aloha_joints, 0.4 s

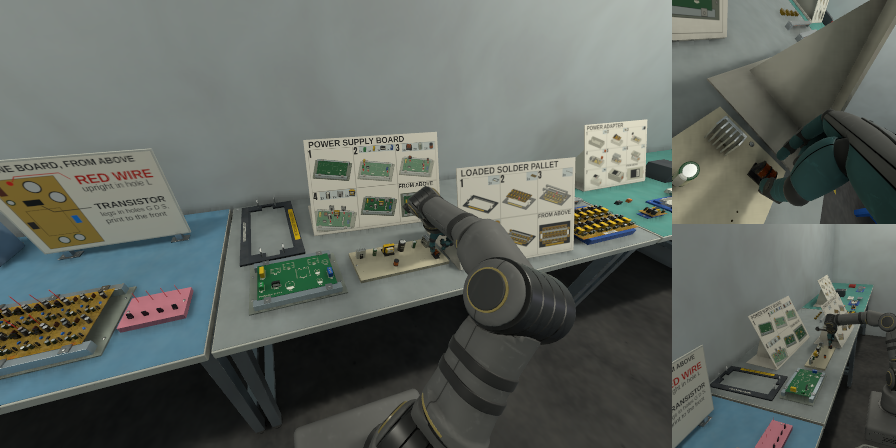R joints -110 -29 -125 88 -62 71 89, 449 -306 46, 0 0 -100, 1 -100 0, 14, tips 12 20 105, 12 58 105, 6 36 62. Torso joints 340. Base. Camera 24 135 528, 78 -21 -60, -26 -97 0
[-1.927, -0.503, -2.179, 1.540, -1.089, 1.243, 1.558, 0.18, 0.012, 0.020, 0.105, 0.012, 0.058, 0.105, 0.006, 0.036, 0.062, 0.340, 0.000, 0.000, 0.000]

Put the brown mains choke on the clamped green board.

[-1.927, -0.514, -2.186, 1.568, -1.107, 1.221, 1.586, 0.18, 0.012, 0.020, 0.105, 0.012, 0.058, 0.105, 0.006, 0.036, 0.062, 0.340, 0.000, 0.000, 0.000]
